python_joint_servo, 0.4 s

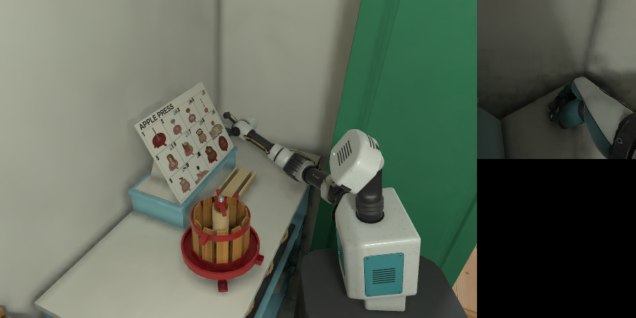R joints 51 63 54 48 -55 52, 557 -778 855, 59 19 -79, 31 -95 0, 8, tips 15 32 124, 16 65 125, 6 44 63, -10 41 57, -21 40 52. Torso joints 164. Base. Camera 409 690 1727, 2 -84 -55, -100 -4 3
arm.servo_j([0.890, 1.107, 0.949, 0.840, -0.956, 0.904])
arm.gripper.move(0.008)
arm.move_thumb(0.015, 0.032, 0.124)
arm.move_index(0.016, 0.065, 0.125)
arm.move_middle(0.006, 0.044, 0.063)
arm.move_ring(-0.010, 0.041, 0.057)
arm.move_little(-0.021, 0.040, 0.052)
torso.move(0.164)
base.move(0.000, 0.000, 0.000)

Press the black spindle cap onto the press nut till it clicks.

arm.servo_j([0.899, 1.110, 0.956, 0.836, -0.969, 0.906])
arm.gripper.move(0.000)
arm.move_thumb(0.016, 0.045, 0.120)
arm.move_index(0.017, 0.053, 0.122)
arm.move_middle(0.006, 0.045, 0.063)
arm.move_ring(-0.011, 0.041, 0.056)
arm.move_little(-0.019, 0.038, 0.056)
